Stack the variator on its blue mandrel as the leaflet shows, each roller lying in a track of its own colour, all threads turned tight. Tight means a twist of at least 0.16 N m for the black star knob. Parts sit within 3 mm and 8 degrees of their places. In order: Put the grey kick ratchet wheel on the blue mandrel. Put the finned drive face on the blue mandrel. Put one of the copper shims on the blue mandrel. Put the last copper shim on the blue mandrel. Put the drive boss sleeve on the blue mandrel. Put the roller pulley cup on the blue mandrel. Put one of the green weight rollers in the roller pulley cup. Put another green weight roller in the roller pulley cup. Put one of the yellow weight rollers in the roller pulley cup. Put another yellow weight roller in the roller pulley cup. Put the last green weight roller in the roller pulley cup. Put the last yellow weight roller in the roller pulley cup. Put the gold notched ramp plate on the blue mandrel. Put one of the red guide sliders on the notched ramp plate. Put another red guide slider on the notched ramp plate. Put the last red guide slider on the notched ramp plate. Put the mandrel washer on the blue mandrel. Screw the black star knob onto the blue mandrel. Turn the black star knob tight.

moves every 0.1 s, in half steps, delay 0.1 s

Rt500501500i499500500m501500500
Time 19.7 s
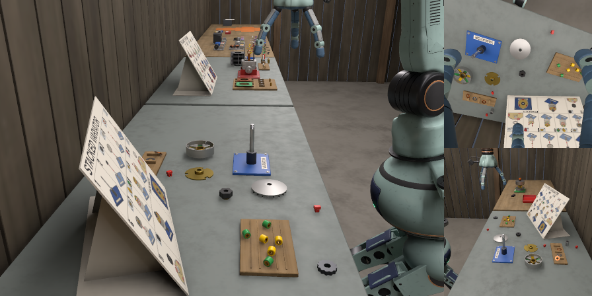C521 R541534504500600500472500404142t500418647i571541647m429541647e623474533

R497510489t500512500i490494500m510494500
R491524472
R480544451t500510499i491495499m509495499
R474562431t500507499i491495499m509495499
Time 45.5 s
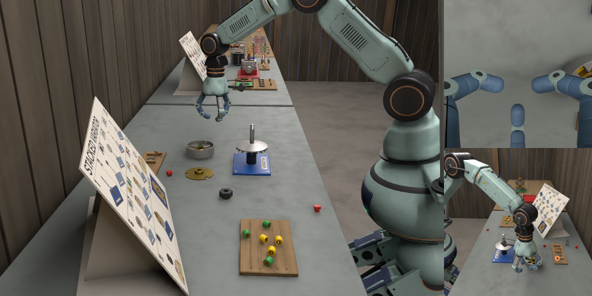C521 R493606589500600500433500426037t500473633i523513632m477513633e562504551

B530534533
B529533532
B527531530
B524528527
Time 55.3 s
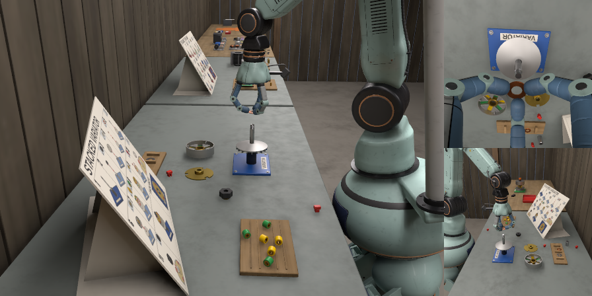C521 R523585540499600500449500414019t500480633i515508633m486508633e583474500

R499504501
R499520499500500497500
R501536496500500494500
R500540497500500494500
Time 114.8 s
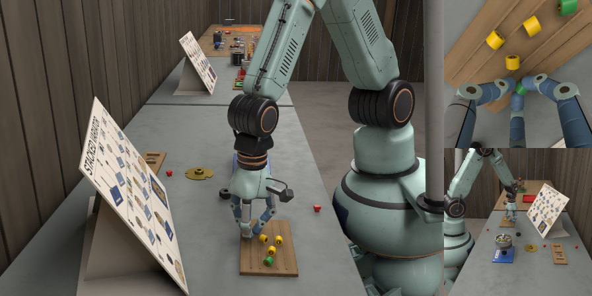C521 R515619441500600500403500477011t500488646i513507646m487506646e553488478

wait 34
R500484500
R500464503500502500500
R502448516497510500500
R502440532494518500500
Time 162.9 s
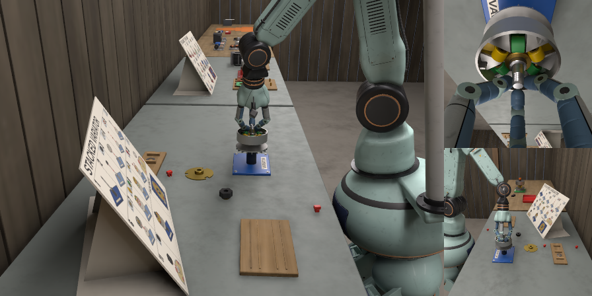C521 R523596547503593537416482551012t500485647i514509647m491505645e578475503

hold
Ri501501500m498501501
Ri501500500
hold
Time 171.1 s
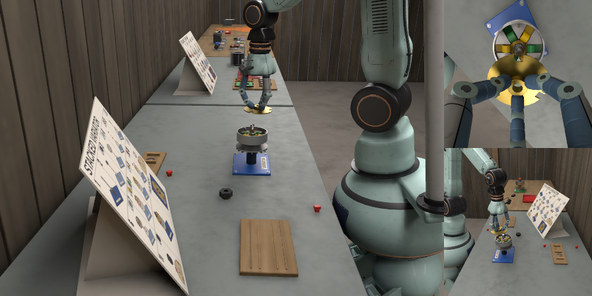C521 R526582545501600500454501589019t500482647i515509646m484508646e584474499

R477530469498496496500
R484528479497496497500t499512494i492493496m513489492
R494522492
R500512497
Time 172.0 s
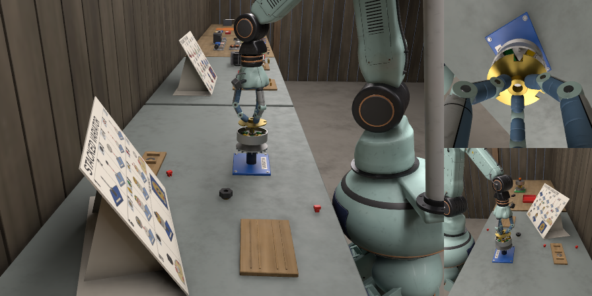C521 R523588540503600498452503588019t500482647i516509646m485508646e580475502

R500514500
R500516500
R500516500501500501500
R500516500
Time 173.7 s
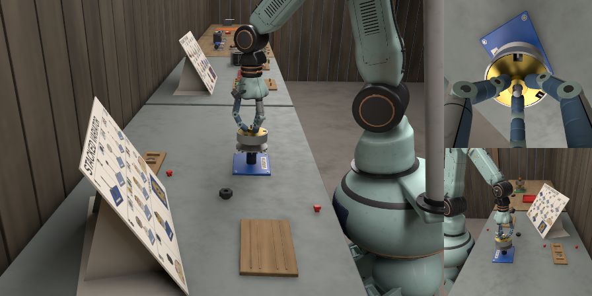C521 R523595540503600499453502588020t500482647i516509647m485508646e576476505

Rt500497500i503502500m497501500
Rt500495500i504503500m496502500
Rt500494499i506503500m495503500
Rt500496499i503502500
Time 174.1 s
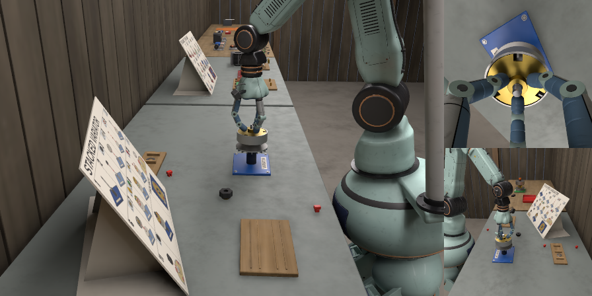C521 R522595540503600499453502588028t500477647i519511647m481510646e576476505

Rt500499500
hold
hold
hold
hold
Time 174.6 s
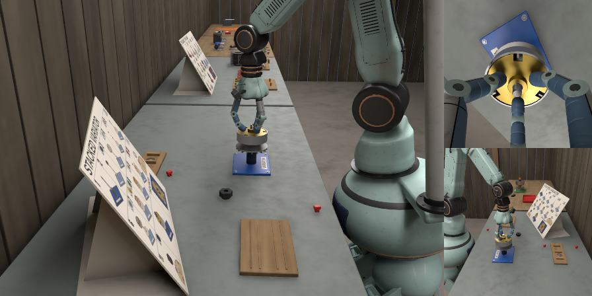C521 R522595540503600499453502588034t500475647i522512646m478513647e576476505

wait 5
R500480500t500501500i499500500m501499500
R499456499501502499500t500504499i496498499m504498499
R491442497501510499500t500507498i492495497m508495497
R480444492500520500500t500500501i500500501m501500500
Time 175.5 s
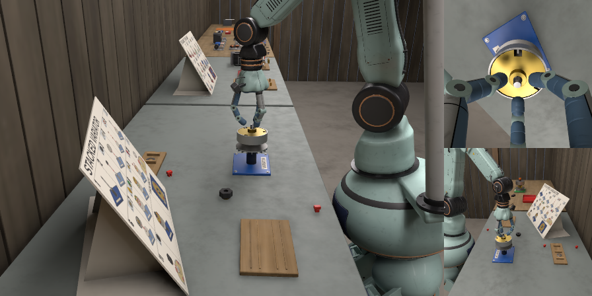C521 R522589540503600499454502589029t500478646i519511646m480511646e578475503

R457464484500532500500t500498501i502501501m498501501
R436488477500542500500t500497501
R427506475503550500500
R427516475503558500500
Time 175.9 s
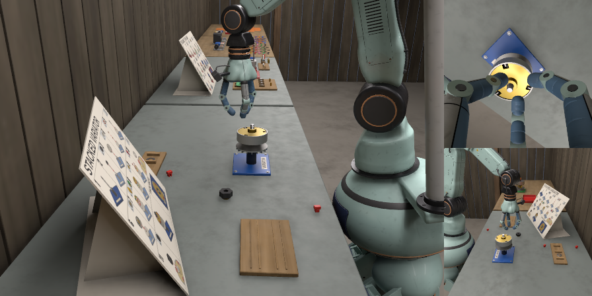C521 R512583537503600499480502598029t500477647i520511646m480511646e578475503

R432520476501562501500
R434522476501566501500
R436522477503566503500
R436522477503566503500
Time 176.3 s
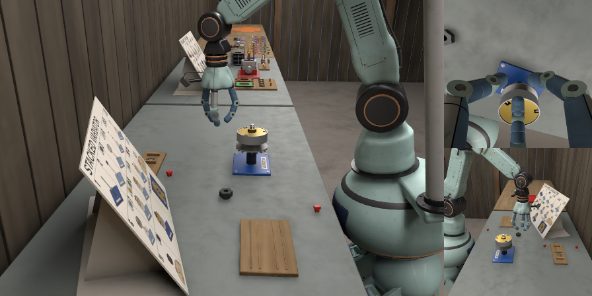C521 R495588531503600500533499594030t500477647i520511646m480511646e563480507

R437522476500566503500
R437522476500566503500
R436524477501566501500
R434528476501564501500
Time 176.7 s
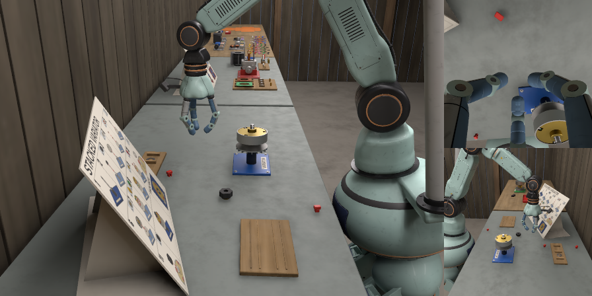C521 R480593526502600500574499567030t500477647i520511646m480511646e552486508

R433536475503560503500
R434542476502556504500
R449550481500546503500
R467554488500534500500
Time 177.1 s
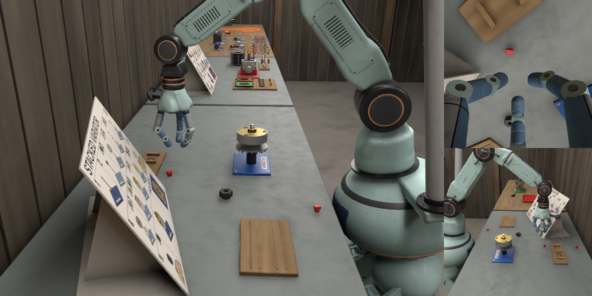C521 R467602521501600500595499531030t500477647i520511646m480511646e539494508

R483548495501520501500
R493536499500508503500
R500518500
hold
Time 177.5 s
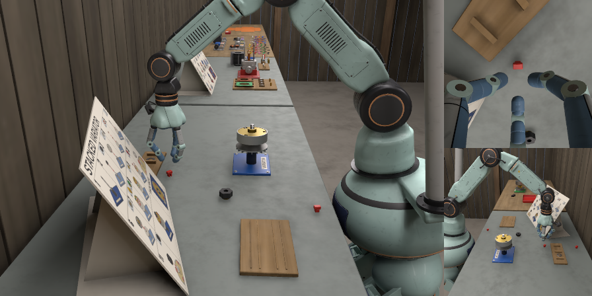C521 R464610520501600500598499522030t500477647i520511646m480511646e535498508

R501500501500500500500
hold
R500502500
R500516500500502500500
R500532500
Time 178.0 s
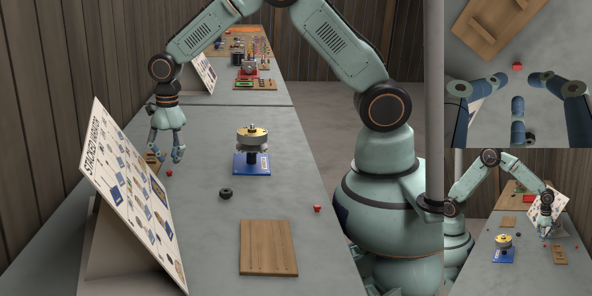C521 R465612520501600500598499521030t500477647i520511646m480511646e534499508

R500540500
R500542500
R500534500
R500522500
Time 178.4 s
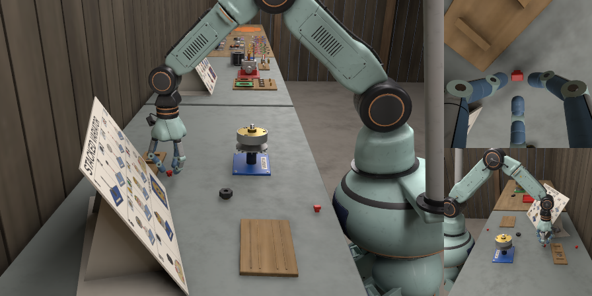C521 R465619520501600500598499521030t500477647i520511646m480511646e531502509

R500510500
hold
hold
hold
Rt500506500i491495500m509495500
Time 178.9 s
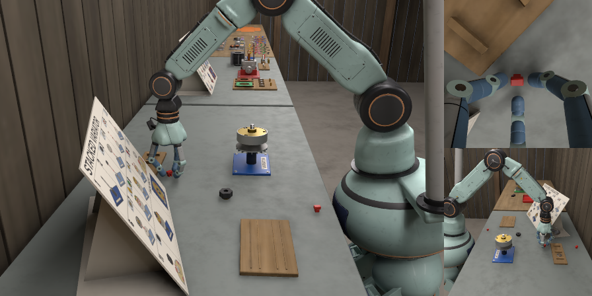C521 R465621520501600500598499521030t500477647i520511646m480511646e530503509

hold
Rt500506500i495497500m505497500
Rm504498500
Rt500502499i498498499m501499499
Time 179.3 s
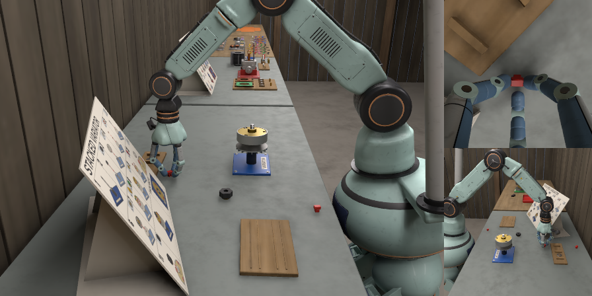C521 R465621520501600500598499521016t500482647i514508647m487507647e530503509

Ri497497498
hold
hold
hold
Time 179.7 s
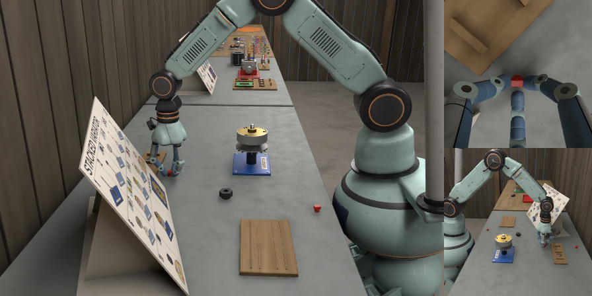C521 R465621520501600500598499521015t500482647i513508647m489506646e530503509

R500484500
R500466500500498500500i499498499
R506452503499484501500
R514446508497470500500
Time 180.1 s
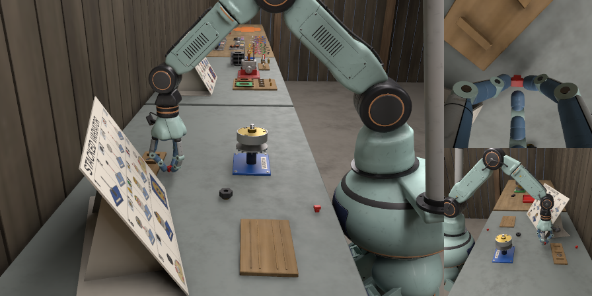C521 R465615521500600500597500526015t500482647i513508646m488506646e533500509

R527444518496454499500
R539446526494438497500
R546454530494430497500
R546462530494428500500
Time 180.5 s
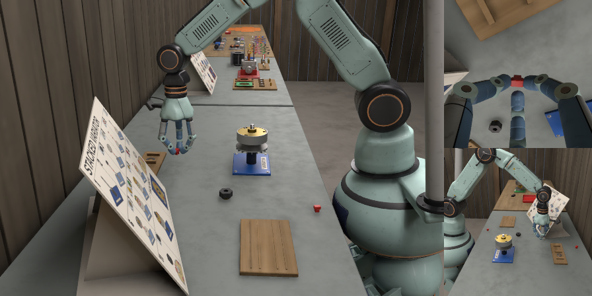C521 R471604525501600497581501559015t500482647i513508646m488506646e540494510

R545468529493426502500
R545470529492422500500
R543474527492422500500
R542476526493422502500
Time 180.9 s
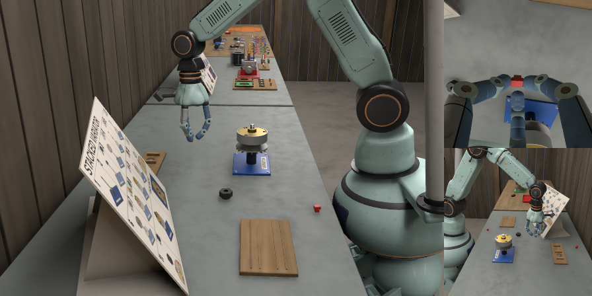C521 R482597531503600493536506593015t500482647i513508646m488506646e548488511

R542476526492424503500
R543476527490422504500
R540474527490422504500
R542476526490422504500
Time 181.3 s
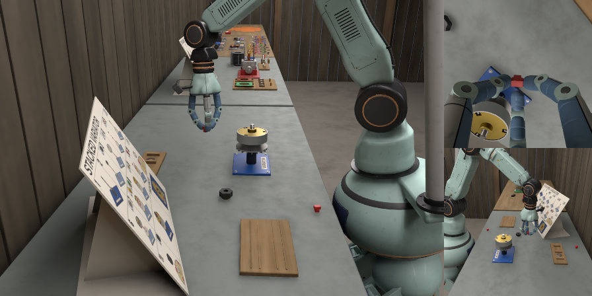C521 R492591537505599488472513595015t500482647i513508646m488506646e556484512

R543476527490422507500
R545476529489424509500
R547476531487424507500
R549476533490426507500
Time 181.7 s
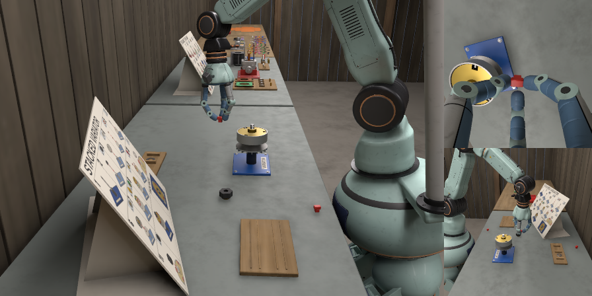C521 R501586542507599484428516568015t500482647i513508646m488506646e561482513

R552478533490430507500
R555484533489434509500
R547500531490446507500
R537520525494458506500
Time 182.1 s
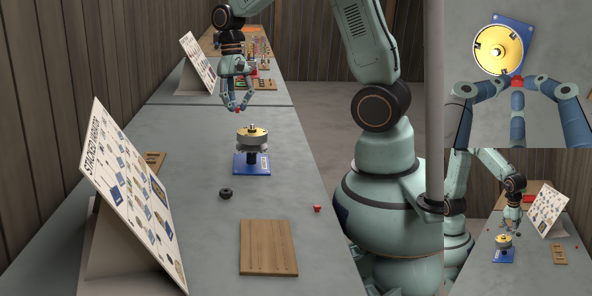C521 R513583550509598480403513519015t500482647i513508646m488506646e566480513

R523532514497472503500
R509532505499486501500
R501518501500494500500
R500506500500498500500
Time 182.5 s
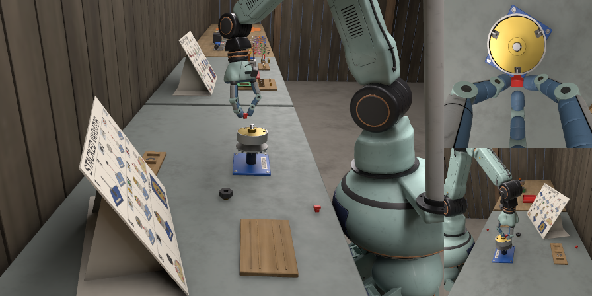C521 R517588552510597480401511505015t500482647i513508646m488506646e565480515

hold
hold
R501510496500494500500t500504498i498497499m502499499
R501520493500490497500i497496498m503499499
R501524493500492497500t500505498i496495498
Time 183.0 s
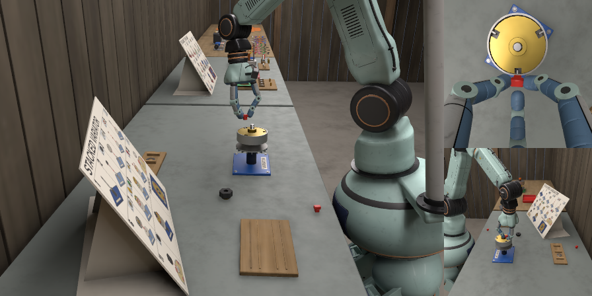C521 R517590551511597480401511502014t500483647i513508646m489506645e564481516

R498520496500496500500m502499499
R500510497
R501504499
hold
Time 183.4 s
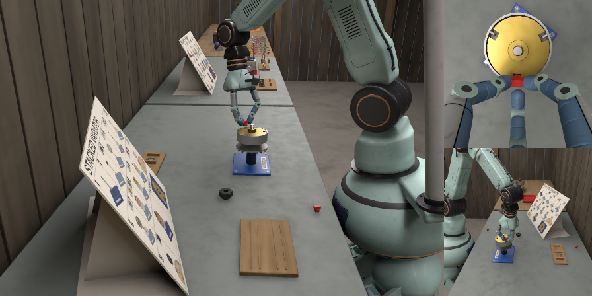C521 R517593551512597481401512499012t500483646i513508647m491505644e563482516

hold
R500500503499500501500
R501500501499500504500
R501504501499500504500
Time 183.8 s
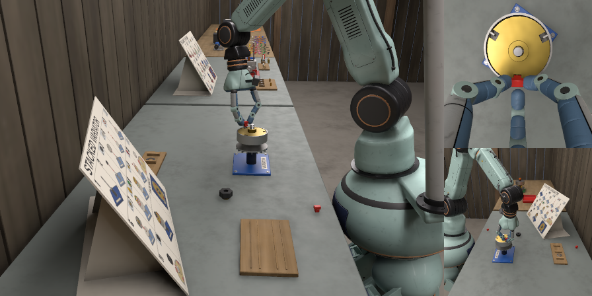C521 R517594551511597480401511499012t500483646i513508647m491505644e562482516

R500508500
R499506501501500501500
R499502501506500503500
R501500499511500505500
